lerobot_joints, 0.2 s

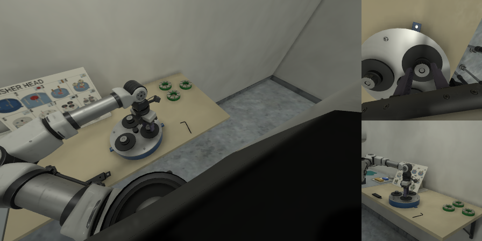R joints -55 98 90 126 84 85 -13, 626 -55 97, 0 0 -100, -85 -53 0, 41. Torso joints 618. Base. Camera 236 -35 602, 54 -29 -79, -47 -88 0
{"j1.pos": -55.0, "j2.pos": 97.9, "j3.pos": 90.4, "j4.pos": 125.9, "j5.pos": 83.9, "j6.pos": 85.2, "j7.pos": -12.6, "grip.pos": 37, "t1.pos": 618.0, "forward.pos": 0.0, "left.pos": 0.0, "turn_left.pos": 0.0}

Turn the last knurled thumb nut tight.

{"j1.pos": -55.1, "j2.pos": 99.3, "j3.pos": 91.1, "j4.pos": 125.9, "j5.pos": 83.0, "j6.pos": 83.5, "j7.pos": -40.2, "grip.pos": 37, "t1.pos": 618.0, "forward.pos": 0.1, "left.pos": -0.1, "turn_left.pos": 0.0}
